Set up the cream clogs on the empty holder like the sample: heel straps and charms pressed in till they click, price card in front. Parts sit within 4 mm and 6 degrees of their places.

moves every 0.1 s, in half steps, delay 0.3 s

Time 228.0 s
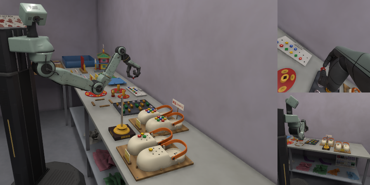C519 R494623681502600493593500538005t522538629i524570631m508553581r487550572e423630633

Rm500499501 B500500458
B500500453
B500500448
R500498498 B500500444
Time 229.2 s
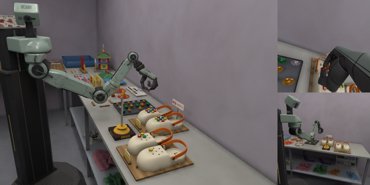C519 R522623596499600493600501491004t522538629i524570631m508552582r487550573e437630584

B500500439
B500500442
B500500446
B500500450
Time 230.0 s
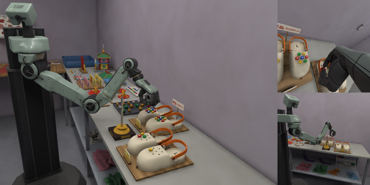C519 R516623527497600494590501456004t522538629i524570631m508552582r487550573e432630547

B500500479
R500500502 B500500486
R501500504 B500500493
B505500494
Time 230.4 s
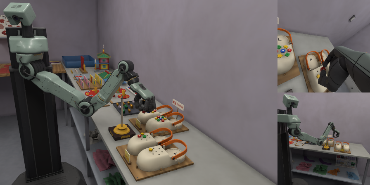C519 R509623509496600495585501448004t522538629i524570631m508552582r487550573e429630538

B516500486
B527499476
R501504488 B530499472
B523500479
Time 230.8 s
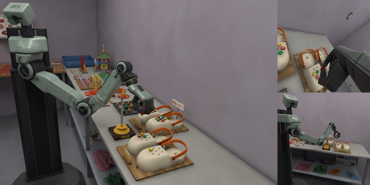C519 R508622504496600494584500445004t522538629i524570631m508552582r487550573e429630533

R499496506 B510500492
hold
hold
hold
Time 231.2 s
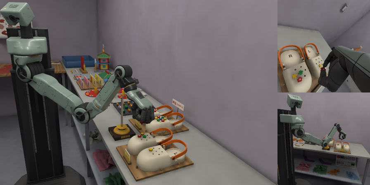C519 R507624479495600496579501439004t522538629i524570631m508552582r487550573e430630518

hold
hold
hold
R513512486498488502500
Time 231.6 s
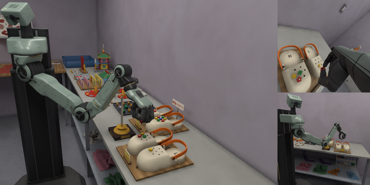C519 R507623481496600495580501439004t522538629i524570631m508552582r487550573e430630518

R529526467498476502500
R538534457498470502500t501503499i501497499
R542536456498466502500m500501499r500500499
R542536456498466502500t501504498i501496498
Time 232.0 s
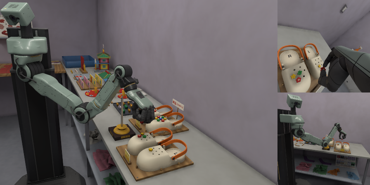C519 R509625479495600494583501445004t522538629i524570631m508552582r487550573e429629516

R540536455496466499500t500505498i500495498m500501498r500501498
R540538453496464499500m500500498
R540538455496466499500m500500498r500501498
R536538463496470497500t501505498
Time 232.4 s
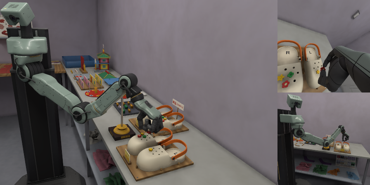C519 R518633469494599491594502467005t523538629i525570631m508553581r487550572e429624509

R529542469496476497500
R516542481498486498500
R506534493498494498500
R502520498
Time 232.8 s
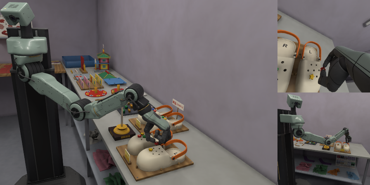C519 R527641460496599487600503491005t522538629i524570631m508553579r487551570e429617503

Rt501504499i501496499
R500500500t500503499i500497499m500500501r500499502
Rm500500502
Rm500500503r500499502
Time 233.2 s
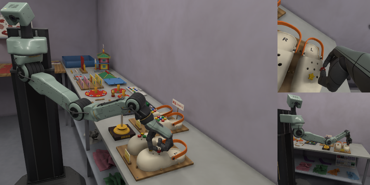C519 R528647458498599486600502495005t522538629i524570631m508553579r487551570e429618503

Ri501497498r500500502
hold
R500500500506496499500
R500500498513494499500
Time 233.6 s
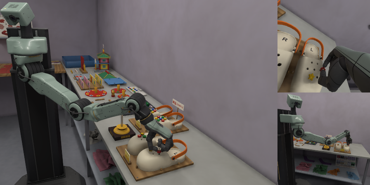C519 R528648458498599486600501495005t522537629i524569631m508553581r487550572e428618503

R499500496515494499500
R500500500513492499500
R500498500511494498500
R500500500511496498500
